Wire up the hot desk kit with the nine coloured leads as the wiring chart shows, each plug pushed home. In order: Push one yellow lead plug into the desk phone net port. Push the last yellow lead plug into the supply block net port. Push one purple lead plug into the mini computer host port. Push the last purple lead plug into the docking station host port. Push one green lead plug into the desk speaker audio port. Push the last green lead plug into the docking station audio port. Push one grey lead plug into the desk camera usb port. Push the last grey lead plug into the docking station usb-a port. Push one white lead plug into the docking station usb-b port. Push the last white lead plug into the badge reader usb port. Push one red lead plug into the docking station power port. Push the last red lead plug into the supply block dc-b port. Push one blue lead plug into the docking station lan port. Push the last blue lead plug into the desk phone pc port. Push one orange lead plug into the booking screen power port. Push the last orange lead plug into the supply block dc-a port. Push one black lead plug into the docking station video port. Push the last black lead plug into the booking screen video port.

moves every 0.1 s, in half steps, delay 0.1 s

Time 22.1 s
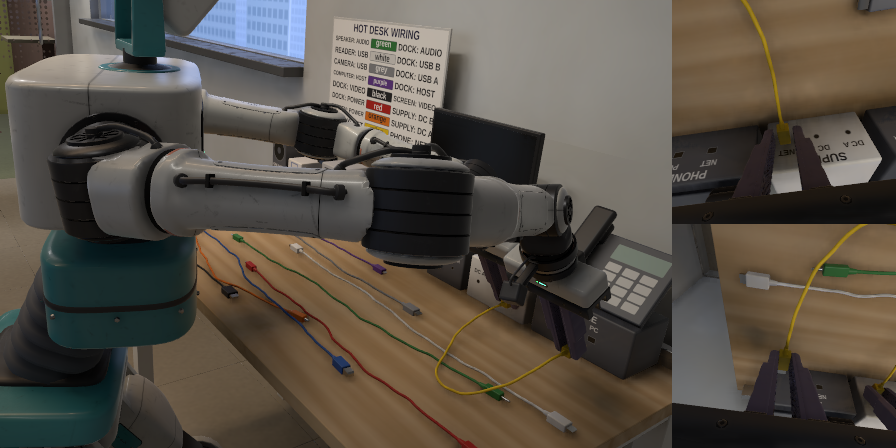C520 R593614446541586529443500582015e520539370 L585619496543585529443500582025e497555523

R484478571 L449442509499494502500
R490494572e513492559 L428446528499494502500
R500520569e513506565 L413456544499492502500
R509538553 L407476557499492502500e468486589
R514546536 L408490561499492502500e460490588
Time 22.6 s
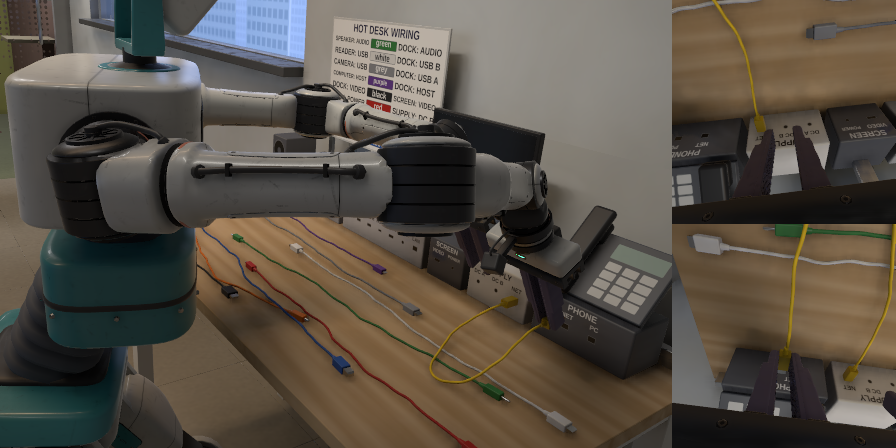C520 R592615466541587528443500582015e524540386 L565605504541586531438501579025e491549543

R513538519 L412500563501492504500
R509526511 L421510559501492504500
R505512504 L435516549499490504500
L448518538499492504500
L465516527499494502500
